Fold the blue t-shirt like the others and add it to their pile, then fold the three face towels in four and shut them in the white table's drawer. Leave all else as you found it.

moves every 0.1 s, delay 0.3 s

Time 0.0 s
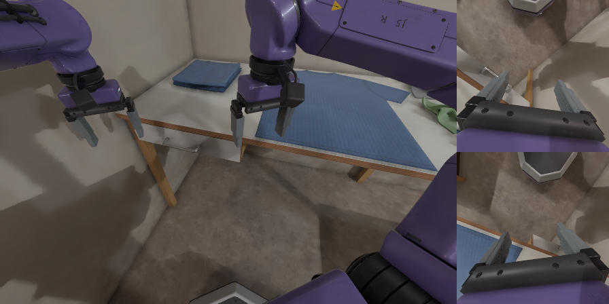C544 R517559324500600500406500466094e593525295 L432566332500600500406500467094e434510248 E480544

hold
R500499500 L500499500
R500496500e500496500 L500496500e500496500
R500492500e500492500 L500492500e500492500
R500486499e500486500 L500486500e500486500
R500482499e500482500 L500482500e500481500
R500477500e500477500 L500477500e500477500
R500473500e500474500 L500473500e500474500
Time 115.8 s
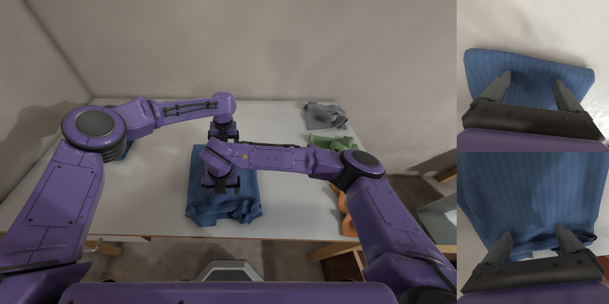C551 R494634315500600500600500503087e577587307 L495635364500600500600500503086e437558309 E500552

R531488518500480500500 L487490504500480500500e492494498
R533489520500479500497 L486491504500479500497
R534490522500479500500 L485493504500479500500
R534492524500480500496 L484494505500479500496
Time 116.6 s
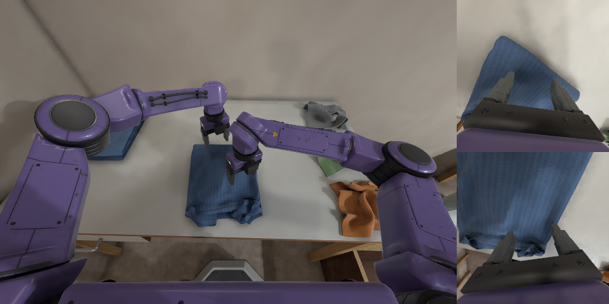C551 R512625326500600500588500548074e592576303 L487628367500600501587500548074e433551307 E500552

R513498526500480499500 L486498504500479500500
R507500526500480499496 L488499504500480500496
R503500527500480500500 L489500504500480500500
R501500528500479500497 L489500504500480500497
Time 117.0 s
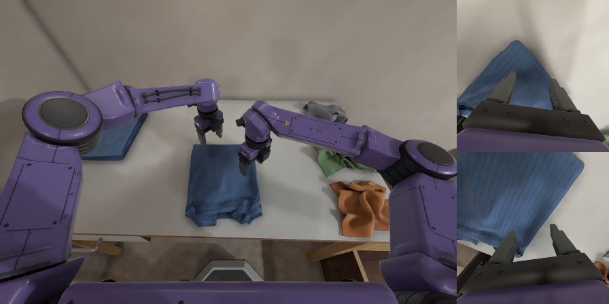C551 R520624335500600500574501567068e597573301 L482627368500600501574499568068e430549306 E500552

R501501529501480500500e487498507 L490500504500479500500
R501501531501480500497 L489500504500480500497e496499499
R501502532501480500500 L490500504500480500500
R501503533500479500497 L490501503500480500497
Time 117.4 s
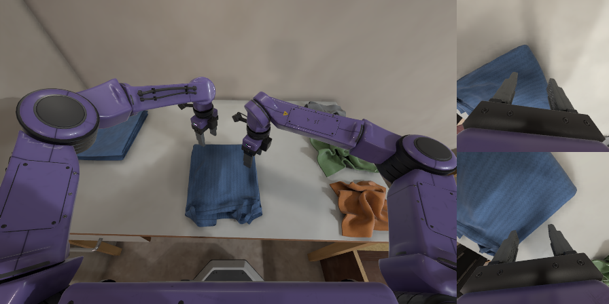C551 R522624344500600499556501583061e595570302 L478626370500600501556499583061e430547305 E500552

R501503534500479500500 L490501504500479500500
R501504534500479500496 L490501504500479500496
R501505536501480500500 L491502504500479500500
R501506536501480500500 L492502504500480500500
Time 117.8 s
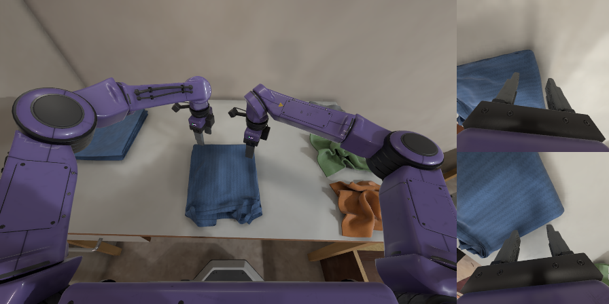C551 R522625354500600499535500594055e590570304 L475627371500600501535499594055e429547305 E500552

R501506532501483500500 L493502503500483500500
R501505525501487500500 L494502502500487500500
R500503515501492501500 L496501501
L498500500500496500500
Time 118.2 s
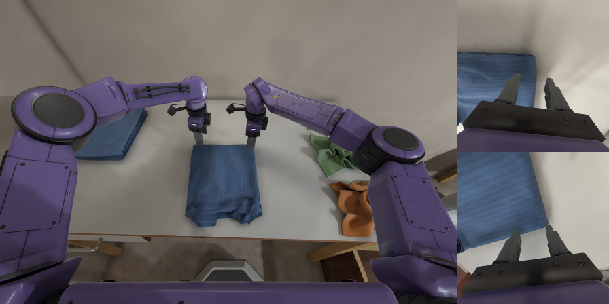C551 R522627366501600499512501599051e582569307 L472627372500600501512499599051e429546304 E500552

hold
hold
hold
R500507499498500500500 L499508498497501500500
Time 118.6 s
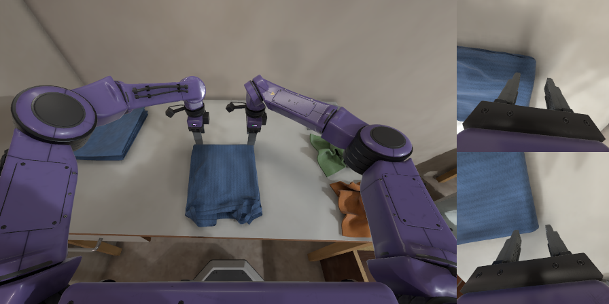C551 R522628371500600500503500600051e578569308 L471628373500600501502499600051e429545304 E500552

R500515498495500500500 L498515496495501500500
R499522497493500500500 L497522495493501500500
R499524497493500500500 L497523495493500500500
R499523497493500500500 L497524495493500500500
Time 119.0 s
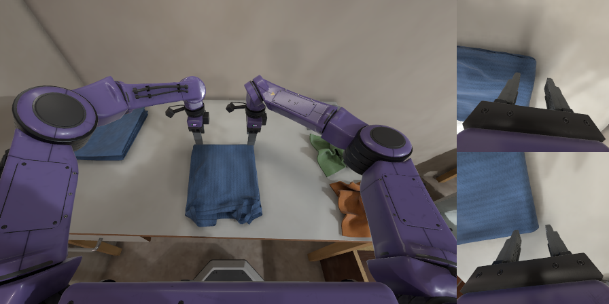C551 R522628371500600499503501600051e578569308 L470629372500600499502501600051e429545305 E500552

R500521497494500500500 L497522494493500501500
R500515497 L498515495
R500508499498500500500
R500503499 L500502499
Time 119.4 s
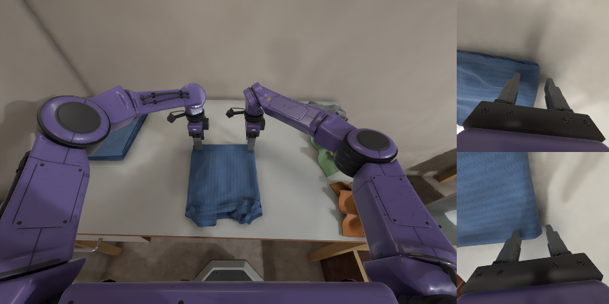C551 R522636370500600491503509600051e574573309 L469636371500600491503509600051e431551306 E500552

hold
hold
hold
R500503500 L500503500
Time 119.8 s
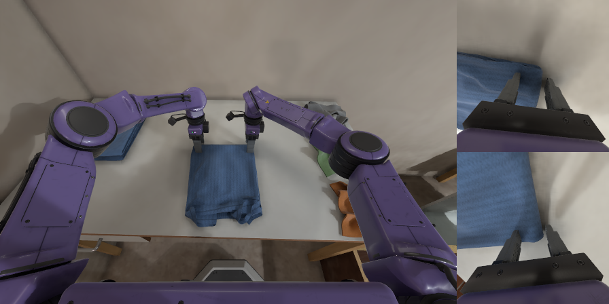C551 R522639370500599488503512599051e572575309 L469639370499599488503512599051e432554307 E500552

R500508500 L500509500
R500512500 L500512500
R500511500 L500511500
R500508500 L500508500
R500505500 L500506500
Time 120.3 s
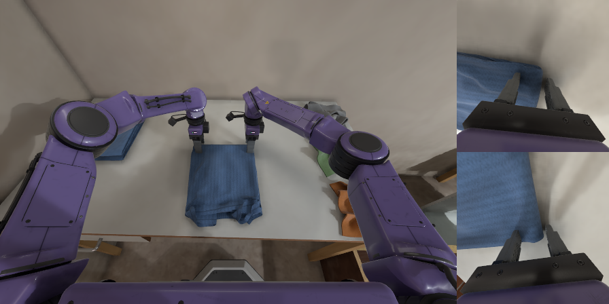C551 R522640370500599488503512599051e572575309 L469640370499599488503512599051e432555308 E500552

R500505500 L499505500
hold
hold
R500504500
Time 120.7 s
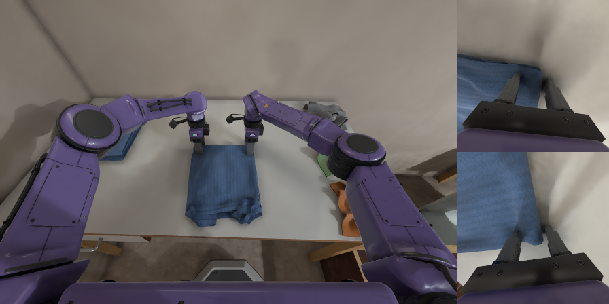C551 R522643370500599488503512599051e571577309 L469643370499599488503512599051e433556308 E500552

hold
L500504500
hold
R500505501
R500505501500500500493 L500503501500500500492
R500504500
hold
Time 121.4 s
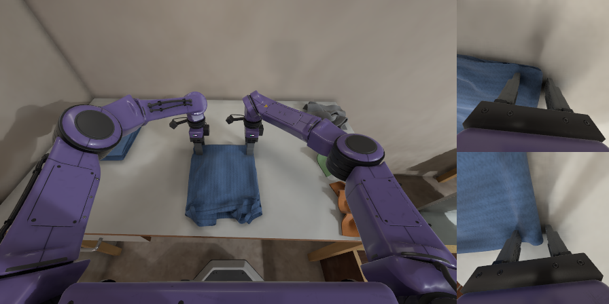C551 R522643370500599488503512599051e571577310 L469643370499599488503512599051e433557309 E500552

hold
R500505502500500500493 L500504501500500500492
hold
R500505502
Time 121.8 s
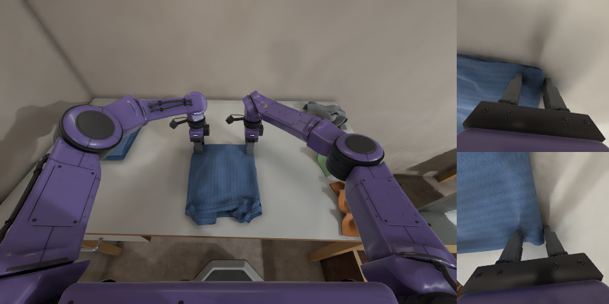C551 R522643370500599488503512599045e571577310 L469643370499599488503512599044e433557309 E500552

hold
R501504502501500499491 L499504502501500500494
hold
hold
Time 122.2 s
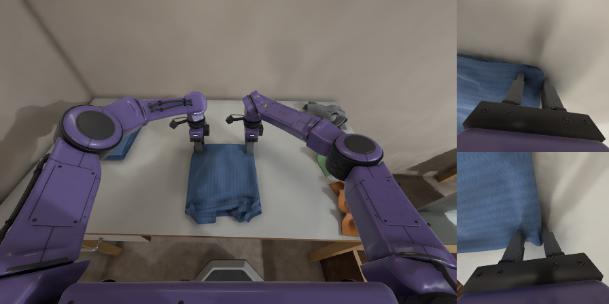C551 R522643370500599487503513599038e570577310 L469643370499599487503513599036e433557309 E500552

L499505502500500500500
R501505502501500500494 L500505502500500500492
hold
L500504502
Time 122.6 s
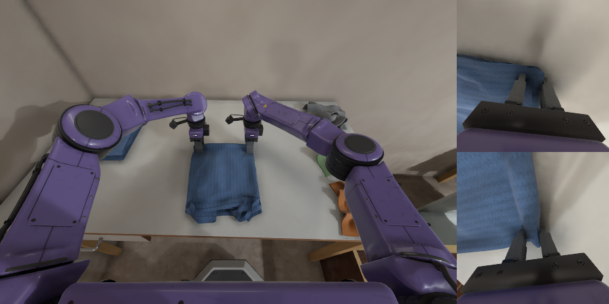C551 R522643370500599487503513599030e571577310 L469643370500599488503512599031e433557309 E500552

R501505502500500500500
R501505502500500500493 L499505502500500500493
hold
L500505501
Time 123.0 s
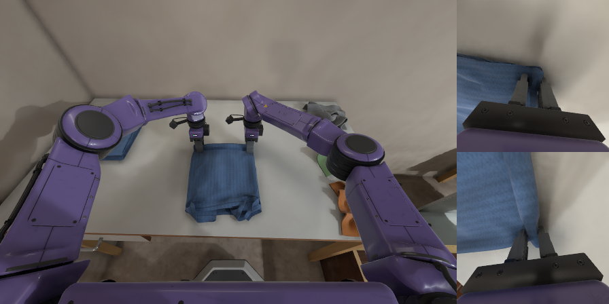C551 R522643370500599488503512599025e571577310 L469643370500599488503512599024e433557309 E500552

L500504501
R500505502500500500492 L500504501500501500492
hold
L500505501500500500494
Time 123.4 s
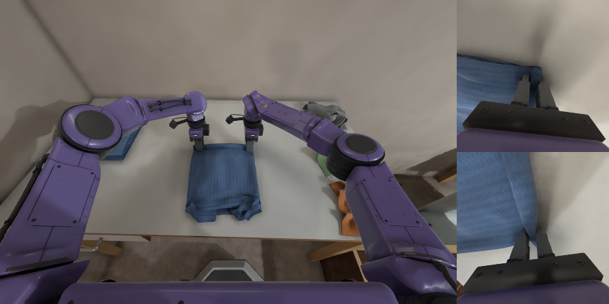C551 R522643370500599488503512599019e571577310 L469643370500599488503512599018e433557309 E500552

L500505501500500500497
R501505501500500500493 L500505500500500500497
R501505501500500500493 L500505500500500500496
hold
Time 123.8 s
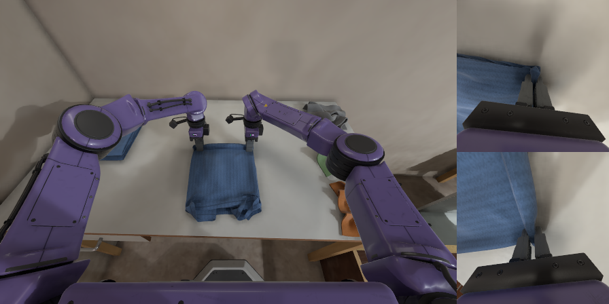C551 R522643370500599488503512599014e571577310 L469643370500599488503512599009e433557309 E500552

hold
R501505500500500499495 L500504500499500500495
L500505500499500500495
R502505501 L500505500500500500495
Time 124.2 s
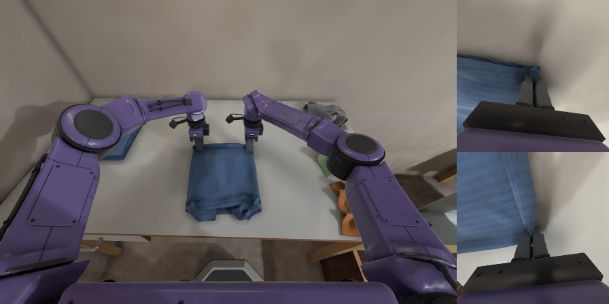C551 R522643370500599488503512599009e571577310 L469643370500599488503512599009e433557309 E500552

hold
R502505501
hold
L500505501499501500500
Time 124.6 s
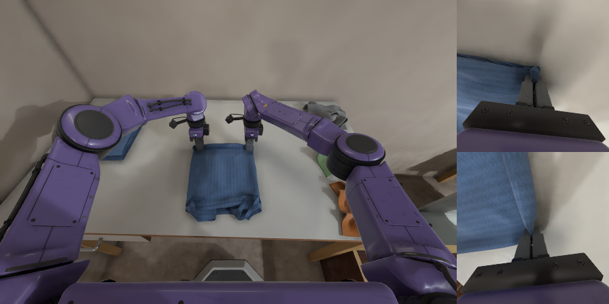C551 R522642370500599488503512599008e571576310 L469643370500599488503512599008e433557309 E500552

R502504501
hold
R502505501
hold
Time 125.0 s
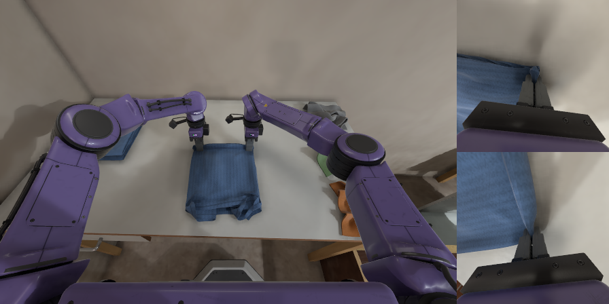C551 R522642370500599488503512599008e571576310 L469643370500599488503512599007e433556309 E500552

hold
R501505501
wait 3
R502499499500500500500 L500499499501500500500
R502493497501500500500 L500493497
R502484493502500500500 L500483494502500500500
R501475490503500500500 L500474491503500500500
R500468487503500500500 L500467489504500500500
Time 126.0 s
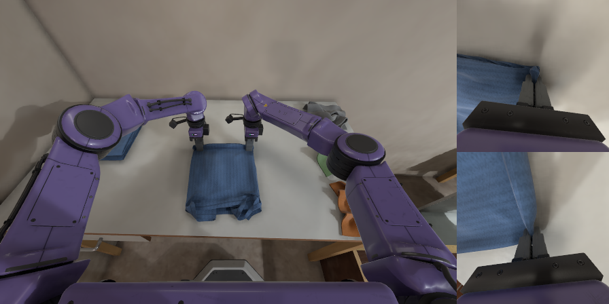C551 R522642370500599488503512599008e571576310 L469643370500599488503512599007e433556309 E500552

R500465486503500500500 L499465488504499500500
R499466485503500500500 L499465488504499500500
R500467486503500500500 L499466488504500500500
R500468486504500500500 L500467487504500500500
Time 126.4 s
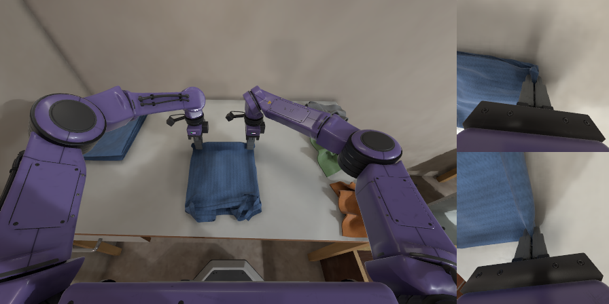C552 R522635367500600492503508600008e577572308 L469636367500600491503509600007e429548305 E500552

R500467485504500500500 L500467486504500500500
R500467484505499500500 L500467485504500500500e487476483
R500467484505500500500 L500467485505500500500
R499467485505500500500 L499467484505500500500
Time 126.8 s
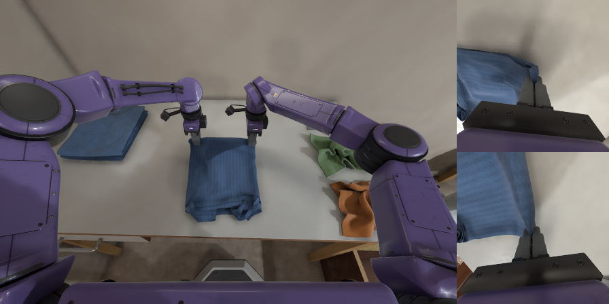C552 R522624362500600496503504600008e583566306 L469624363500600497503503600007e425538300 E500552

R499467485505500500500 L499467484505500500500
R500467485505500499500 L499467484505500500500
R500467485505500499500 L500468484505500500500
R500467485505500499500 L500467485505500500500
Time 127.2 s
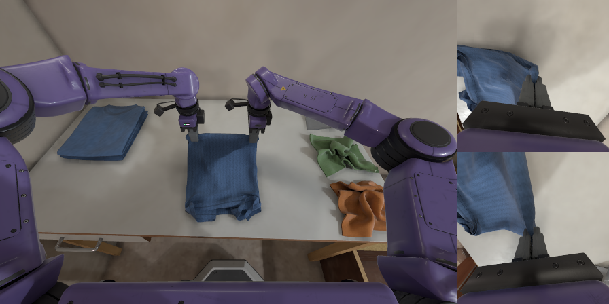C551 R522613357500600502503498600008e588561304 L469613358500600502502498600007e421530294 E500552

R500467486505500500500e506487494 L499467486504500500500
R500466487505500500500 L499466487504500500500
R500466487505500500500 L499467488505500500500
R500466488505500500500 L500466488505500500500e491487480
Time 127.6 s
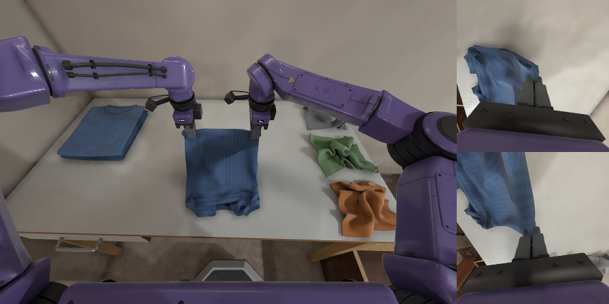C551 R522603352501600508503492600008e591555302 L469603353500600508502492600007e418522287 E500552

R499466488505500500500 L500466488505500500500
R499466488505500500500 L500466488505500500500
R499466489505500499500 L500466489505500500500
R500465490506500499500 L499465489506500500500
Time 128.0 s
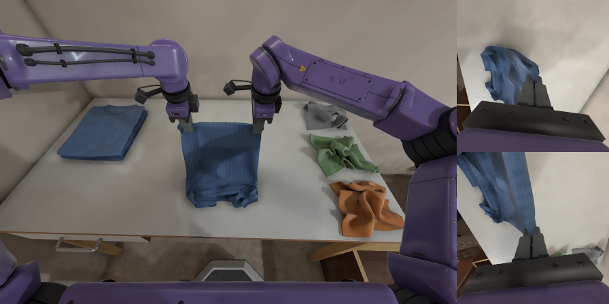C551 R522591348500599514503486599008e594550299 L468591349500599514502486599007e415517279 E500552

R500466490505500499500 L500466490505500500500
R500471491505500500500 L499470492505500500500
R500477493 L500477494
R500486497503500500500 L500486497
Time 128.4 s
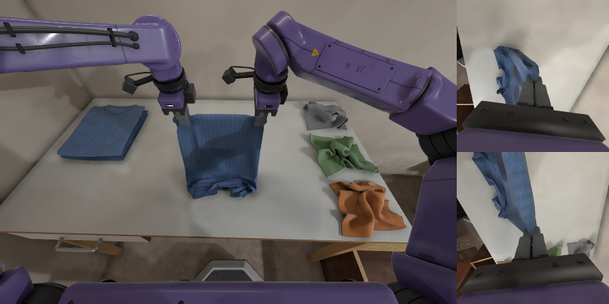C551 R522580344501598519503481598008e594545296 L468580345500598520502480598007e413513272 E500552

L500494498501500500500
R500498500
hold
hold
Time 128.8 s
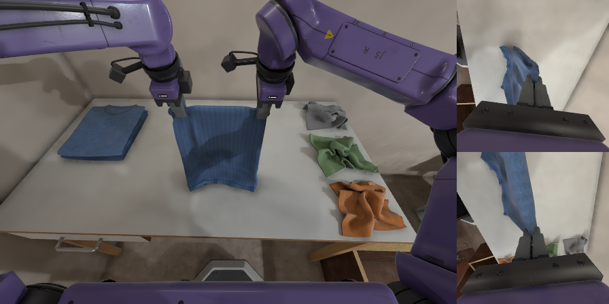C551 R522572342501597524503476597008e594540294 L468572343501597524502476597007e412511268 E500552

L500499500
hold
hold
L500500500
R500498500 L500498500
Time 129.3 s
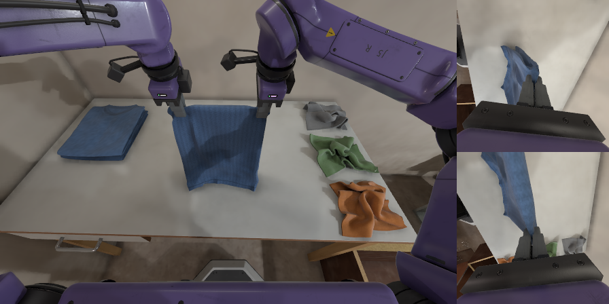C551 R522571342501597524503476597008e594540294 L468571343501597525502475597007e412511267 E500552

R500494500e500496501 L500494500e498496501
R500486500e500489501 L500487500e498488501
R500478500e500480501 L500478500e499480501
R500471499e499473500 L500471499e500474499
R500466499e499470499 L500466499e501472499
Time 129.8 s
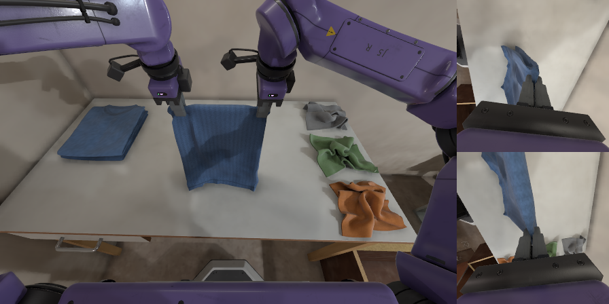C551 R522571342501597524503476597008e594540294 L468571343501597524502476597007e412511267 E500552

R500468499e499470499 L500467499e501472499
R500470500e500472499 L500470500e501473500
R500475500e500474500 L500474500e500474500
R500474500e500474500 L500475500e500474500
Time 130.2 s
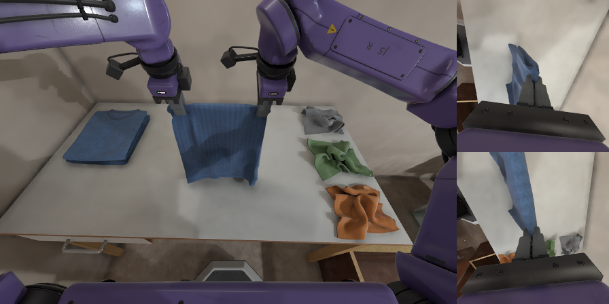C551 R522570342501597524503476597008e594541294 L468570343501597524502476597007e412512267 E500552

R500474500e500474500 L500474500e500474500
R500473500e500474500 L500473500e500473500
R500474500e500474500 L500473500e500473500
R500473500e500473500 L500474500e500473500
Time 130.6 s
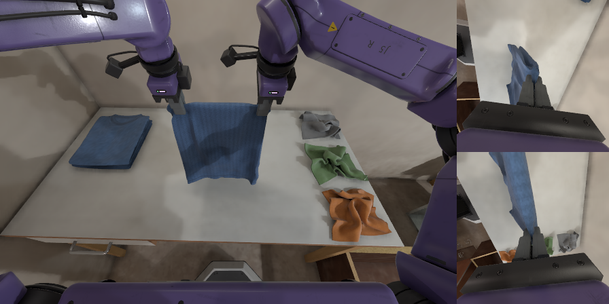C551 R522569342501597524503476597008e594541294 L468569343501597524502476597007e412512267 E500552

R500474500e501474500 L499474500e500473500
R500473500e501473500 L499474500e500473500
R500474499e501474500 L500474499e499473500
R500478499e502476501 L500477499e499474501
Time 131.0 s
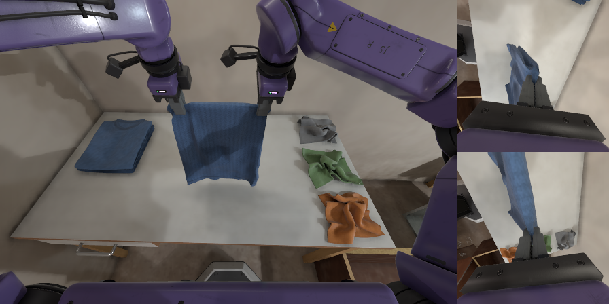C551 R522569342501597524503476597008e594541294 L468569343501597524502476597007e412512267 E500552

R500484499e502482501 L500484499e499480501
hold
hold
hold
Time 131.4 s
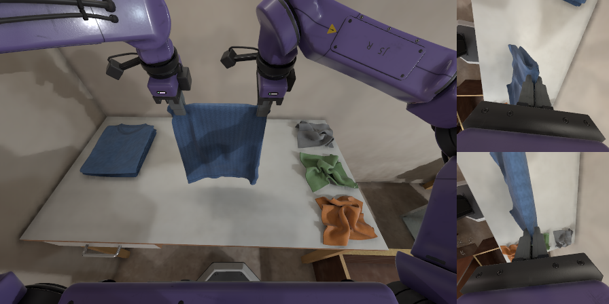C551 R522570342501597524503476597008e594541294 L468570343501597524502476597007e412512267 E500552

hold
hold
hold
hold
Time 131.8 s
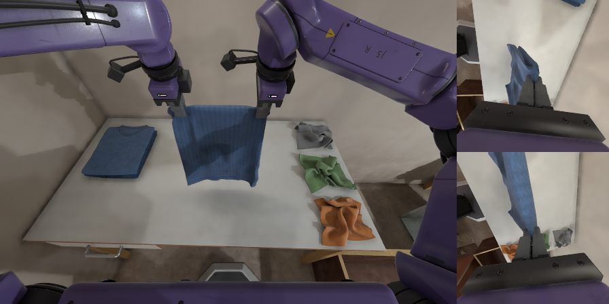C551 R522571342501597524503476597008e594541294 L468571343501597524502476597007e411511267 E500552

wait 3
B500500502
B500500507
B500500516
B500500525
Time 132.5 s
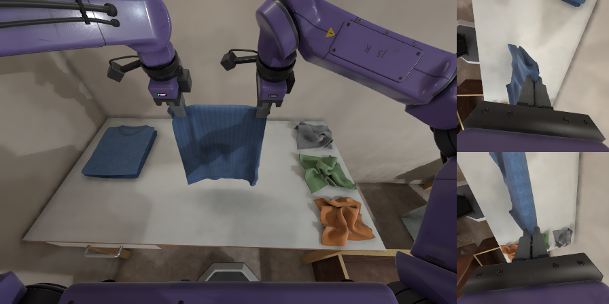C551 R522571342501597524503476597008e594541294 L468571343501597524502476597007e411511267 E500552

R498500500500499500500 B500500534
B500500541
B500500548
L499499499 B500500555
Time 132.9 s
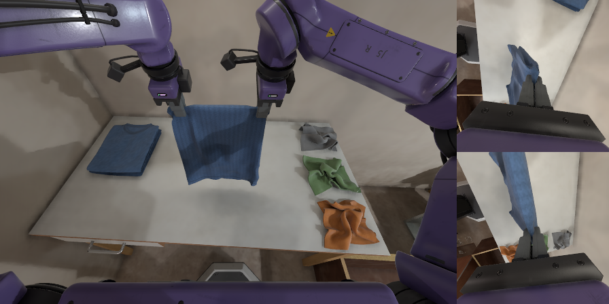C551 R521571342501597524503476597008e594541294 L468571343500597524502476597007e411511267 E500552

L499499499 B500500562
R499499500 B500500568
B500500573
B500500578
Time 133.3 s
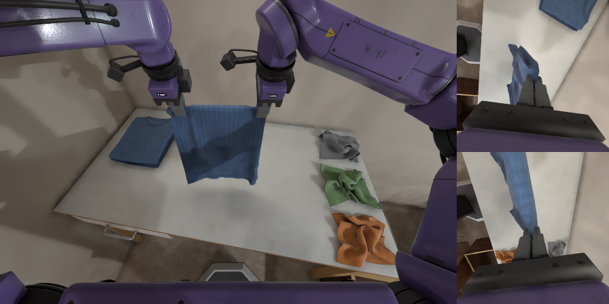C551 R521571342501597524502476597008e594541294 L468571343501597524502476597007e411511267 E500552

B500500582
L499499499 B500500585
B500500587
B500500589
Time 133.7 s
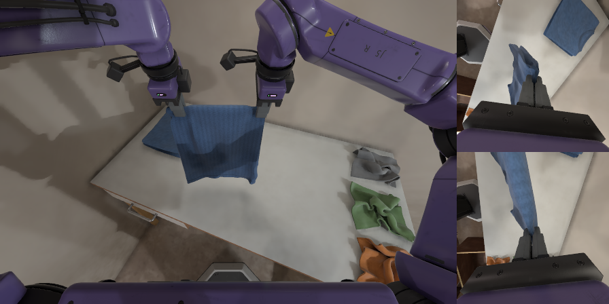C552 R521571342501597524502476597008e594541294 L468571343501597524502476597007e411511267 E500552

B500500590
B500500590
L500500499500499500500 B500500589
B500500588
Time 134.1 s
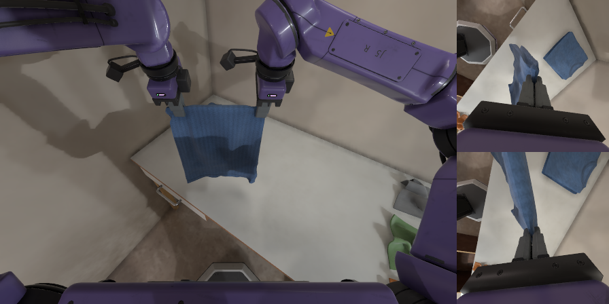C551 R521571342501597524502476597008e594541294 L468571343501597525502475597007e411511267 E500552

B500500586
L500499500 B500500582
B500500578
B500500573
